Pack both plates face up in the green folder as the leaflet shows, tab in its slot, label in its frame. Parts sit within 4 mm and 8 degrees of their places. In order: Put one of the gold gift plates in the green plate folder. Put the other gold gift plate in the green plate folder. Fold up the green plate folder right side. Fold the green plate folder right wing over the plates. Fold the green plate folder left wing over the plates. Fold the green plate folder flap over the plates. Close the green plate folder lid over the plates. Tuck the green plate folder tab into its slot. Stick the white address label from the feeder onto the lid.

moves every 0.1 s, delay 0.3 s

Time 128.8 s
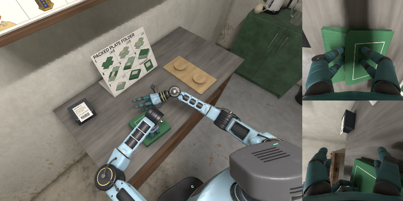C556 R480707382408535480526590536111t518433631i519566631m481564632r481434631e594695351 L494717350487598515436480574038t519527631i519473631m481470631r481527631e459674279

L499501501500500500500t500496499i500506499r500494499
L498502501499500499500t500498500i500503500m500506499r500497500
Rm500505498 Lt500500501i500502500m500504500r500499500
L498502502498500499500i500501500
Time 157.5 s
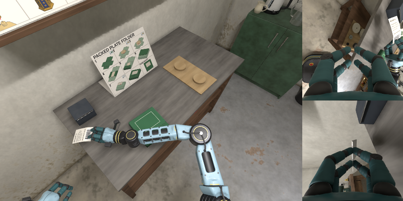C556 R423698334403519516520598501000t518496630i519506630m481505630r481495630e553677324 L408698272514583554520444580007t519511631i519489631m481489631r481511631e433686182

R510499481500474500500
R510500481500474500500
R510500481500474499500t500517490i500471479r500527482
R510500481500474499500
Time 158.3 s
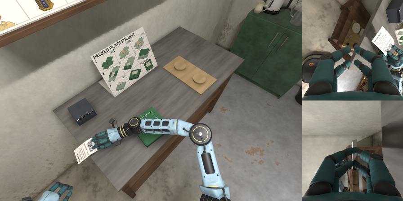C556 R429698322409519462516598511000t518496630i519506630m481505630r481495630e551669321 L408698272514583554520444580007t519511631i519489631m481489631r481511631e433686182

R508500481500476500500
R506500486500482500500
R504500491
hold
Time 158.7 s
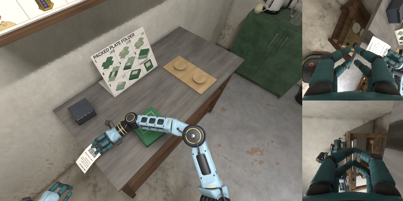C556 R432698315423520439514598515000t518496630i519506630m481505630r481495630e544670320 L408698272514583554520444580007t519511631i519489631m481489631r481511631e433686182

hold
hold
hold
hold
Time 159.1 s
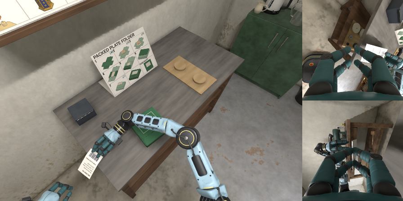C556 R434699312433520428511598517000t518496630i519506630m481505630r481495630e539671319 L408699272514583554520444580007t519511631i519489631m481489631r481511631e433686182

hold
R500499499 L501499498
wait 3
B500497497
B500489489
B500476477
R503500502 B500463465
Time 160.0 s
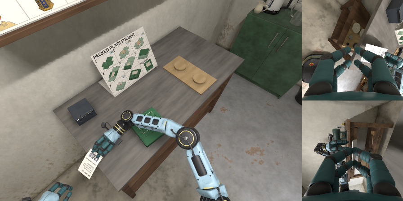C556 R433699312434520428511598517000t518496630i519506630m481505630r481495630e538671319 L408698272514583554520444580007t519511631i519489631m481489631r481511631e433686182

B499452454
L504499502 B499444446
B498438441
Ri500470478 B498435438
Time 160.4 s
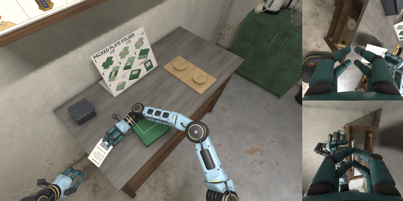C556 R448699328428521433513598517000t518496630i519506630m481505630r481495630e550671326 L419698291518583553526444578007t519511631i519489631m481489631r481511631e437686196

B498435438
B498439441
B498444447
B499453454
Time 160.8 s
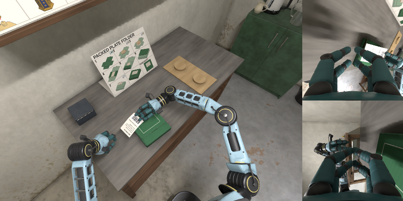C556 R487699364418520446515598514000t518495630i519506630m481505630r481495630e586671343 L452698332527583549539444573007t519511631i519489631m481489631r481511631e452686233

B500464465
B500476477
B500488489
hold
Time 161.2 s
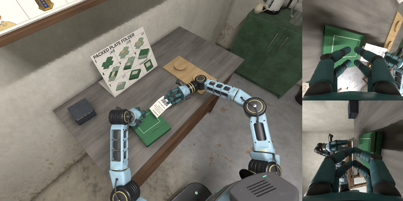C556 R525699388411520459517598512000t518495630i519506630m481505630r481495630e621671354 L486698362533583544550445567007t519511631i519489631m481489631r481511631e472686265

hold
hold
hold
hold
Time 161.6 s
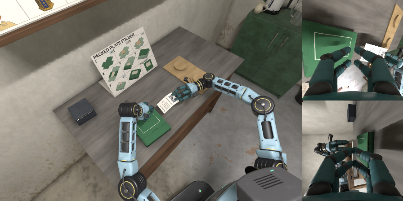C556 R533699392410520462517598511000t518495630i519506630m481505630r481495630e631671356 L493698367535583543552444565007t519511631i519489631m481489631r481511631e479687274

hold
hold
R487501489500499500500 L492502490500499500500
R474504480500498500500 L484504483500497500500
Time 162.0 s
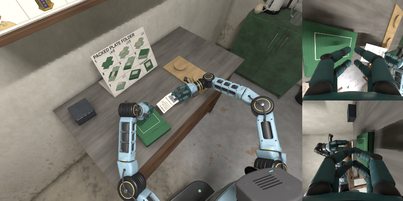C556 R533699392410520462517598511000t518495630i519506630m481505630r481495630e631671356 L493698367535583544552444565007t519511631i519489631m481489631r481511631e479686274

R462506471501497499500 L477506476500496500500
R457507468501496499500 L474507473500495500500
R457506467 L475508473500496500500
R458507468501497500500 L477509475500496500500
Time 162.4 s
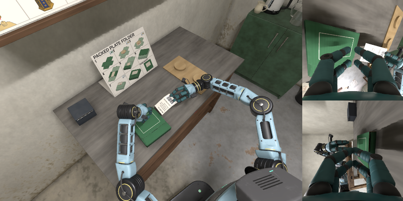C556 R528699389410520460517598511000t518495630i519506630m481505630r481495630e630671356 L490699364534583544551444566007t519511631i519489631m481489631r481511631e477687272

R459507469501497500500 L481511480500497500500
R460508470501497500500 L485514484
R466510474500497500500 L490517489
R473512478 L494518493
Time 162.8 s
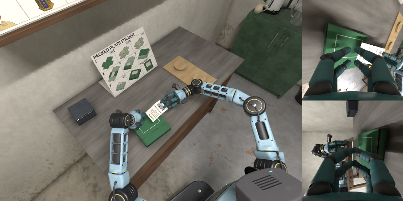C556 R514702380412521457518598513000t518495630i519506630m481505630r481495630e622671356 L482702357532583546547444568007t519511631i519489631m481489631r481511631e471691264

R481516484 L498513496
R488517489499500501500
R494514493
hold
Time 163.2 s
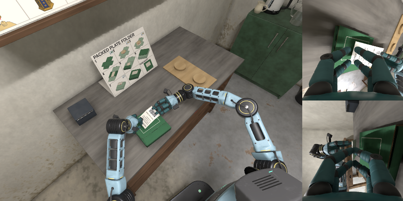C556 R503705372414522454517598514000t518495630i519506630m481505630r481495630e613673355 L479707354531583546547444569007t519511631i519489631m481489631r481511631e468695260

hold
hold
hold
hold
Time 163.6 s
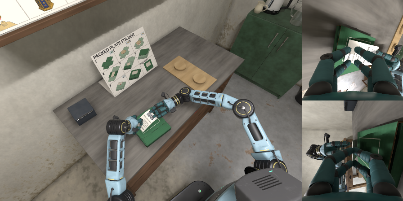C556 R501709370414521454517598513000t518495630i519506630m481505630r481495630e611675356 L479708353531583546547444569007t519511631i519489631m481489631r481511631e467696259

hold
R501499500t500516491i500470477
L501500500
hold
hold
